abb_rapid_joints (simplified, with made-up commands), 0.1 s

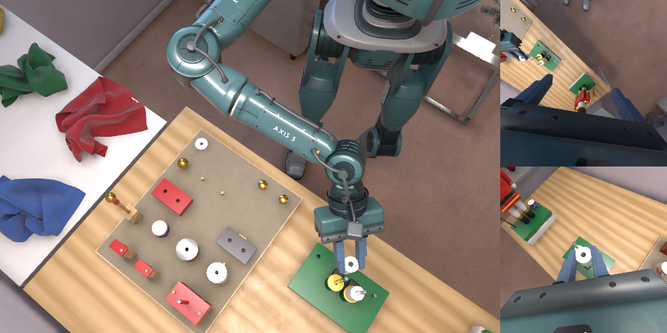R joints 80 37 -94 102 40 -55 -116, 585 -93 1010, 67 21 -71, 30 -95 0, 26. L joints 138 24 -125 65 -47 99 -150, 513 205 1315, 0 0 -100, 0 100 0, 110. Torso joints 478. Base. Camera 685 -266 1767, -34 -4 -94, -10 99 0
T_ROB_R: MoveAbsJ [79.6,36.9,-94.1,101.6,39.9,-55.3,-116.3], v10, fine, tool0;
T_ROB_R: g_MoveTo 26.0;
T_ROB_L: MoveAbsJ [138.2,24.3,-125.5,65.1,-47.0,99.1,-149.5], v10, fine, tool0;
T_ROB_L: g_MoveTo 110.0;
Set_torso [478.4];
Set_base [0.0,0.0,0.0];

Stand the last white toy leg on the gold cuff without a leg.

T_ROB_R: MoveAbsJ [79.4,34.6,-94.0,96.9,40.7,-53.4,-117.9], v200, fine, tool0;
T_ROB_R: g_MoveTo 17.9;
Set_base [0.0,0.1,0.0];
